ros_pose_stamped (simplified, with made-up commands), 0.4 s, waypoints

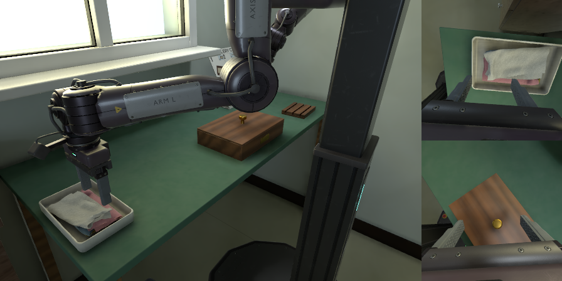R 274 -181 184, 27 38 -88, 82 -57 0, 110. L 317 414 96, -1 0 -100, 100 -7 -1, 76. Base. Camera -196 668 482, 53 -72 -45, -81 -59 0
right_pose: {position: {x: 0.2743, y: -0.1807, z: 0.1835}, orientation: {x: -0.861, y: -0.448, z: -0.213, w: 0.110}}
right_gripper: {position: 0.1100}
left_pose: {position: {x: 0.3172, y: 0.4140, z: 0.0961}, orientation: {x: -0.732, y: -0.682, z: 0.005, w: 0.006}}
left_gripper: {position: 0.0757}
base: {forward: 0.0000, left: 0.0000, turn_left: 0.000}

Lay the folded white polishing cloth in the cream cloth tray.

right_pose: {position: {x: 0.2744, y: -0.1817, z: 0.1833}, orientation: {x: -0.861, y: -0.448, z: -0.214, w: 0.111}}
left_pose: {position: {x: 0.3171, y: 0.3988, z: 0.1169}, orientation: {x: -0.731, y: -0.682, z: 0.002, w: -0.001}}
left_gripper: {position: 0.0795}
base: {forward: -0.0001, left: 0.0000, turn_left: 0.000}
